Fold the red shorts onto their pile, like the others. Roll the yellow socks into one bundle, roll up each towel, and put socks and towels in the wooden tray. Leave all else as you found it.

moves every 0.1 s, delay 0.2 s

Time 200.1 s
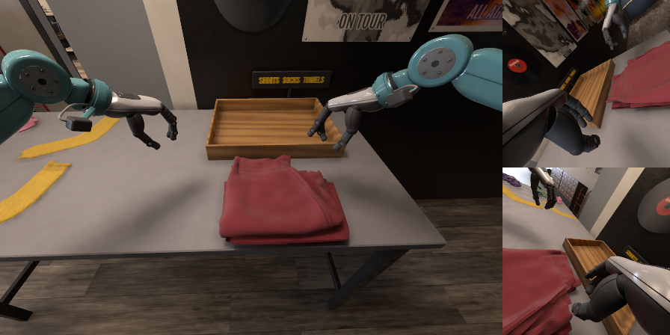C543 R546570349486598490441500581044t515525624i521600626m504568625e611532281 L446570351512598513431518430027t515474624i521432625m504433625e379553277 E500543

B510548499
B511552500
B512555500
B512558499
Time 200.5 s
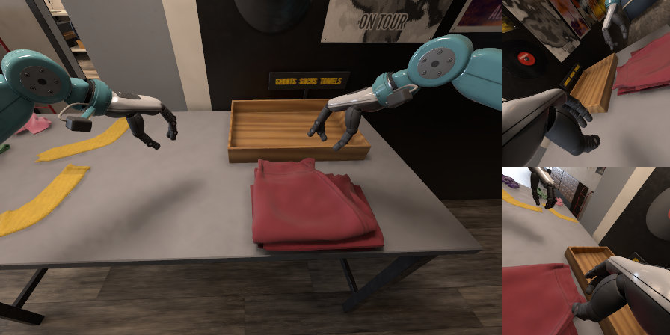C543 R546570349486598490442500581044t515525624i521600626m504568625e611532281 L446570351513598513431518430027t515474624i521432625m504433625e378553277 E500543

B512561499
B513564499
B513566499
B514567499
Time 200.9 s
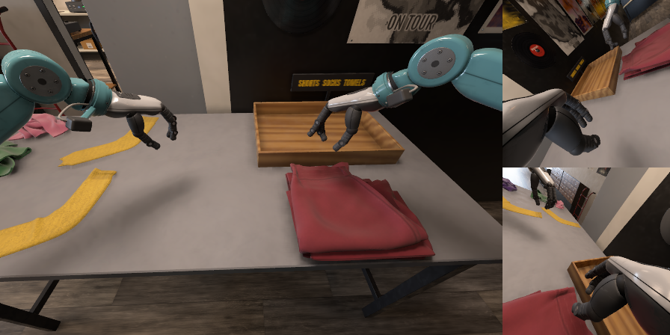C543 R546570349486598490441500581044t515525624i521600626m504568625e610532281 L446570351513598513431518430027t515474624i521432625m504433625e378553277 E500543

B514568499
B514569499
B514570499
B515571499
